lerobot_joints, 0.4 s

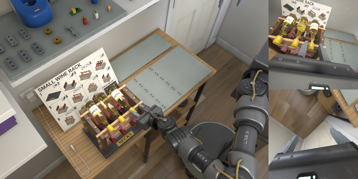R joints 141 54 -141 119 -71 21 -172, 431 -420 291, 0 0 -100, 68 74 0, 110. L joints 71 110 -89 132 -12 -12 -90, 430 510 279, 85 -15 -50, -18 -98 0, 36. Torso joints 875. Base. Camera 134 903 1216, 34 -42 -84, -78 -62 0
{"right_j1.pos": 141.5, "right_j2.pos": 53.8, "right_j3.pos": -141.4, "right_j4.pos": 119.1, "right_j5.pos": -70.9, "right_j6.pos": 21.0, "right_j7.pos": -171.6, "right_grip.pos": 100, "left_j1.pos": 70.7, "left_j2.pos": 110.0, "left_j3.pos": -89.0, "left_j4.pos": 131.7, "left_j5.pos": -12.0, "left_j6.pos": -12.3, "left_j7.pos": -90.4, "left_grip.pos": 33, "t1.pos": 874.6, "forward.pos": 0.0, "left.pos": 0.0, "turn_left.pos": 0.0}

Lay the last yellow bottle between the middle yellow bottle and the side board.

{"right_j1.pos": 141.5, "right_j2.pos": 53.6, "right_j3.pos": -141.3, "right_j4.pos": 118.9, "right_j5.pos": -70.9, "right_j6.pos": 21.3, "right_j7.pos": -171.6, "right_grip.pos": 100, "left_j1.pos": 71.9, "left_j2.pos": 118.7, "left_j3.pos": -73.7, "left_j4.pos": 136.9, "left_j5.pos": -24.8, "left_j6.pos": -5.2, "left_j7.pos": -80.0, "left_grip.pos": 54, "t1.pos": 873.0, "forward.pos": 0.0, "left.pos": 0.1, "turn_left.pos": 0.0}
